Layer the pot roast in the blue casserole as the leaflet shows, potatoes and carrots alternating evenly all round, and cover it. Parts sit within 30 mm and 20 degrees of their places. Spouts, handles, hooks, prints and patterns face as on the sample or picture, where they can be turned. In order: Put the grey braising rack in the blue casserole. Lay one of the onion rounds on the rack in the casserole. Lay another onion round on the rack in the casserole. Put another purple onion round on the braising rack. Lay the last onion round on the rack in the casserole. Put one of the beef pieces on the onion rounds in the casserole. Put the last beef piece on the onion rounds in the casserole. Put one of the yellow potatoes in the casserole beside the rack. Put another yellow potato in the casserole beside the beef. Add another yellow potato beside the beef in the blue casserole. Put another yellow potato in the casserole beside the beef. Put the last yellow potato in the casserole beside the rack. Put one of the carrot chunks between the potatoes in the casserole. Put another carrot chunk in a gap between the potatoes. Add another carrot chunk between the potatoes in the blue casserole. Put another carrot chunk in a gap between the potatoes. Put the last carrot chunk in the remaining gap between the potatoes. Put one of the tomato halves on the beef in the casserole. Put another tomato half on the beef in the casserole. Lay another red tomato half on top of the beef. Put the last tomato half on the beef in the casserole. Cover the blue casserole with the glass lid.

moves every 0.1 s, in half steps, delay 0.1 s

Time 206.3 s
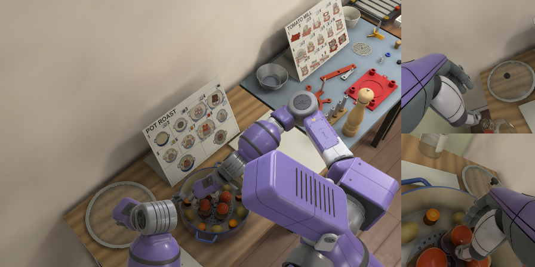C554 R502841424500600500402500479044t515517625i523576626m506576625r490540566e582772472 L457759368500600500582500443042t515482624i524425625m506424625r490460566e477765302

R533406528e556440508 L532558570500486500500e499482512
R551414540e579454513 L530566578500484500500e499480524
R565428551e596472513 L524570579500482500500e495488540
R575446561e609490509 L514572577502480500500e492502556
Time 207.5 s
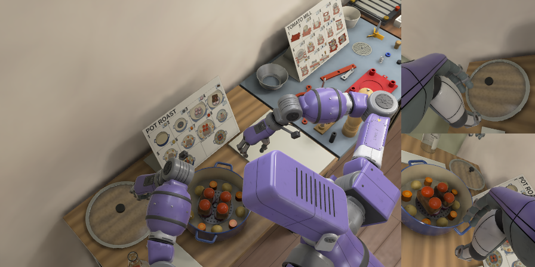C554 R545814458499600500402499479044t515517625i523576626m506576625r490540566e642769469 L458804410501600500599499483045t515483624i524423625m506423625r490459566e475770332

R587502570 L435576537502478502500e512528550
R589504572 L426572531502480502500
R587506570 L421568526502480500500
R571508558 L418566519502482500500
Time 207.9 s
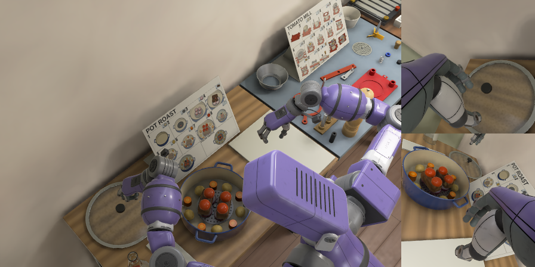C554 R566814475499600500402499479044t515517625i523576626m506576625r490540566e656777460 L443822420500600500600500502045t515483624i524423625m506423625r490459566e478777344

R548510541 L419560513502486502500
R528508522 L428552509500490502500
L445536507500494502500
L471516504502496500500
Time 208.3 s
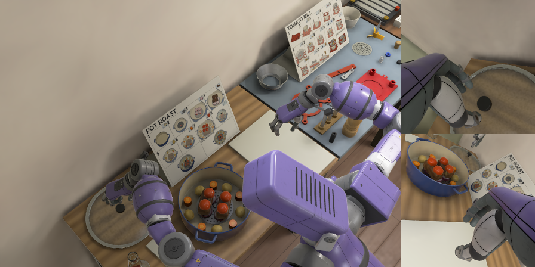C554 R575816483500600500402500479044t515517625i523576626m506576625r490540566e662779456 L427834422500600499599500512045t515483624i524423625m506423625r490459566e483783355

L490504500
hold
hold
R500500502 L498522500500500502500
